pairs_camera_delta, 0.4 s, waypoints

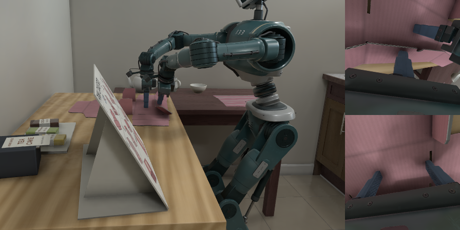R -128 -61 1579, -5 96 28, -9 -28 95, 99. L -57 -62 1479, -21 72 67, -5 -69 72, 0. Base. Camera 405, 3 -96 -28

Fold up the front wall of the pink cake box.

R: position x=+3 y=+15 z=+6 rotation rx=+0.7 ry=-0.8 rz=-1.2 grip=+1 | L: position x=-18 y=+24 z=+5 rotation rx=+0.2 ry=+2.5 rz=-2.9 | base forward=+0 left=+0 turn_left=+0.0
